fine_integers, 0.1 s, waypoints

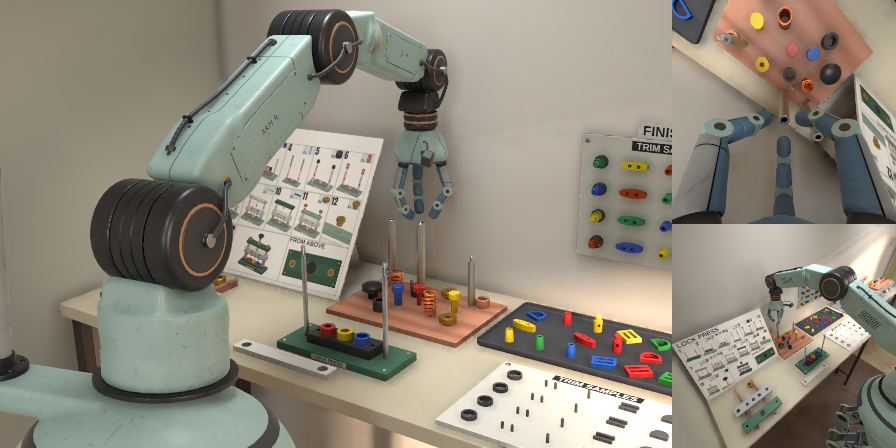R 641 -126 161, 0 0 -100, 14 99 0, 31, tips 0 -24 147, 20 12 146, -20 11 146. Base. Camera -826 -506 610, 89 33 -30, 34 -94 -3
64069,-12580,16100,-2230,-31315,49,3097,0,-2385,14652,2002,1176,14631,-2041,1141,14644,0,0,0

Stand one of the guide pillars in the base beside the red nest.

64323,-12588,12444,-2022,-31378,35,3053,0,-2294,14652,1971,1179,14625,-1983,1177,14638,-40,22,-1
